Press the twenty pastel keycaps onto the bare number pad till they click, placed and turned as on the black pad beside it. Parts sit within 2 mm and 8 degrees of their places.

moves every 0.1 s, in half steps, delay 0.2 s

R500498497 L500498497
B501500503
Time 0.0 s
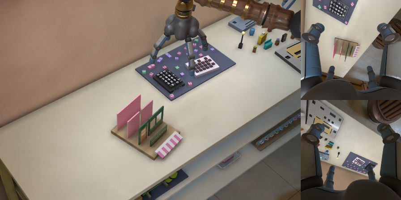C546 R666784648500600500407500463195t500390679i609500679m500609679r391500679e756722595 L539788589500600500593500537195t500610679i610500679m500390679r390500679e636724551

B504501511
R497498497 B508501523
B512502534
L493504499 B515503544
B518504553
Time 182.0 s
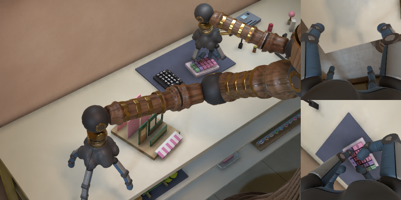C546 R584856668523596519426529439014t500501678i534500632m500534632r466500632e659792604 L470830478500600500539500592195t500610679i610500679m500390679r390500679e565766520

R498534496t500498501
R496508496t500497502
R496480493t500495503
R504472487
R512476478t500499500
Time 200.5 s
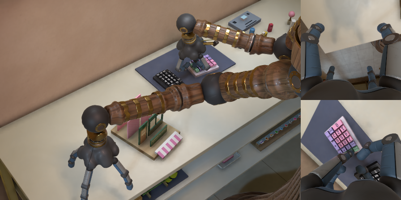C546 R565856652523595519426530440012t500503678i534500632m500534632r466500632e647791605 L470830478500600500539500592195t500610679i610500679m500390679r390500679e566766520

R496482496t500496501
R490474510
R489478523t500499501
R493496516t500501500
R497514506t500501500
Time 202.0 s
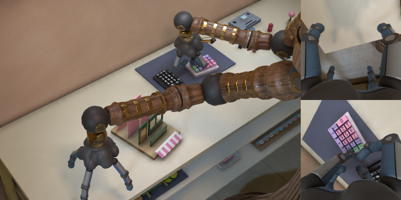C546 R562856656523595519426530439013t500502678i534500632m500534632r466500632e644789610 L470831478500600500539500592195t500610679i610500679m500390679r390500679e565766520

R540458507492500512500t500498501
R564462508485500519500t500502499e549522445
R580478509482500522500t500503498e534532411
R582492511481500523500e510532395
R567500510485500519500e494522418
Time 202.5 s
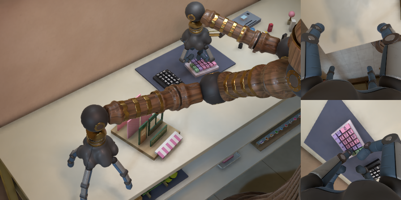C546 R573849658511599509424514437016t500499680i534500632m500534632r466500632e653795597 L470830479500600500539500592195t500610679i610500679m500390679r390500679e566766520

R543504507490500510500e494510456
R521502504496500504500
R510500501
hold
hold
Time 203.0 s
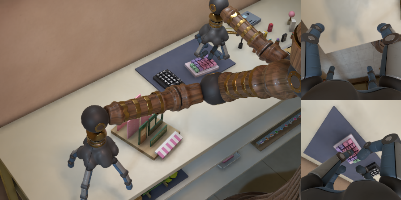C546 R583849660500600500423500436015t500500679i534500632m500534632r466500632e653798584 L470831479500600500539500592195t500610679i610500679m500390679r390500679e565766520

hold
Rt500495503i501500505m500501505r499500505
Rt500468510i512500525m500511525r489500525
Rt500429510i540500544m500540544r460500544
Rt500414502i560500541m500560541r440500541
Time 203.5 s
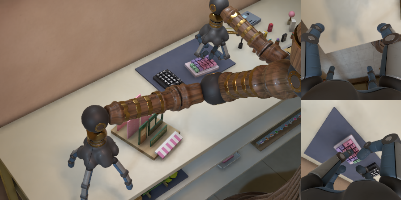C546 R583849659500600500423500436025t500492683i536500639m500536640r464500639e653798584 L470831479500600500539500592195t500610679i610500679m500390679r390500679e565766520

Rt500421490i559500523m500559523r441500523
hold
Ri521500498m500521498r479500498
hold
Rr494500499
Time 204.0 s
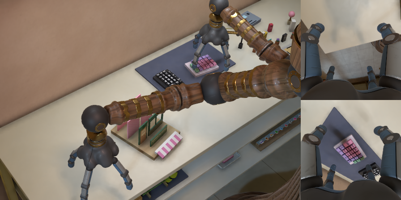C546 R583849659500600500423500436193t500392679i604500680m500604680r396500680e653798584 L470831479500600500539500592195t500610679i610500679m500390679r390500679e565766520

Ri502500500
hold
R501488496
R501460496
R501440499
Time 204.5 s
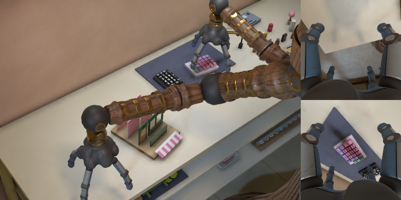C546 R583848659500600500423500436195t500390679i610500679m500610679r390500679e653798584 L470831479500600500539500592195t500610679i610500679m500390679r390500679e565766520

R501448499
R500468497
R500486497
hold
R503498497
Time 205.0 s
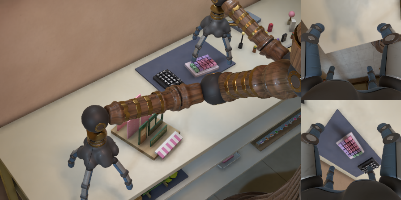C546 R583838659500600500423500436195t500390679i610500679m500610679r390500679e653797588 L470831479500600500539500592195t500610679i610500679m500390679r390500679e565766520

hold
hold
hold
hold
hold
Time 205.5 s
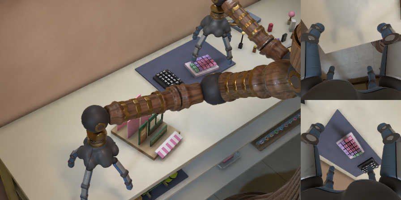C546 R583838659500600500423500436195t500390679i610500679m500610679r390500679e653797588 L470831479500600500539500592195t500610679i610500679m500390679r390500679e565766520

hold
hold
hold
hold
hold
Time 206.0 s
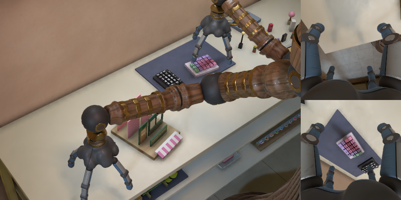C546 R583838659500600500423500436195t500390679i610500679m500610679r390500679e653797588 L470831479500600500539500592195t500610679i610500679m500390679r390500679e565766520

done
